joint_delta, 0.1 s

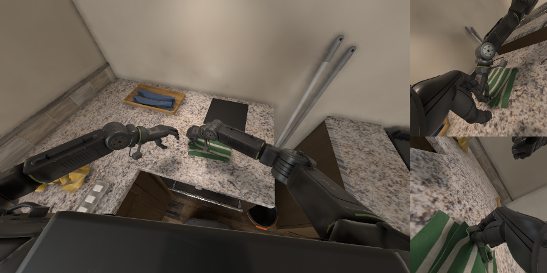R joints 51 10 -77 72 55 -36 -22, 531 114 939, 25 9 -97, 22 96 14, 0, tips 14 36 105, 18 45 106, 7 45 106, -11 38 102, -24 40 92. L joints 13 70 -33 127 71 -33 -4, 423 181 1062, 13 -28 -95, -67 69 -29, 47, tips 13 -9 104, 18 -69 105, 3 -70 105, -11 -70 102, -23 -72 92. Torso joints 882. Base. Head 6 54. Camera 126 9 1542, 58 6 -81, 10 -100 0

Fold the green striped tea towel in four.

R504509503531489482519500t503537476i497476488m497488493r500501500l500500500 Lt500500500i500501500m500500500r500501500l500501500 B500500500
